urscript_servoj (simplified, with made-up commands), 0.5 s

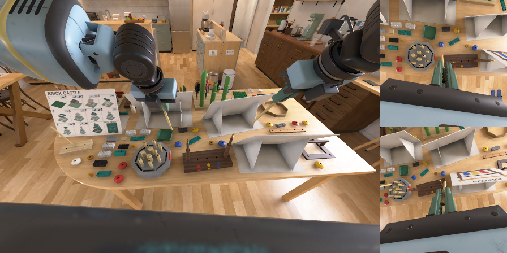R joints 140 58 -102 126 92 -78 -121, 429 -229 477, 52 9 -85, 17 -99 1, 7. L joints 132 33 -106 116 89 -75 -100, 456 109 411, 44 -3 -90, -6 -100 1, 7. Torso joints 504. Base. Head 3 45. Camera 112 4 671, 70 4 -71, 5 -100 0
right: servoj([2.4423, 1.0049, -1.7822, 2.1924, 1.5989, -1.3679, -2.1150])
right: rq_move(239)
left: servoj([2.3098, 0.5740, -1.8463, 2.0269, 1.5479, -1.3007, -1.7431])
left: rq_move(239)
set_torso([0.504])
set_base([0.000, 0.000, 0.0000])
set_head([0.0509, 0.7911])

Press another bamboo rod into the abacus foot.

right: servoj([2.4374, 1.0037, -1.7850, 2.1923, 1.5967, -1.3647, -2.1140])
right: rq_move(255)
left: servoj([2.1894, 0.2129, -1.8353, 1.6911, 1.6187, -1.3174, -1.6300])
left: rq_move(255)
set_torso([0.505])
set_base([0.000, 0.000, -0.0001])
set_head([0.0523, 0.7884])
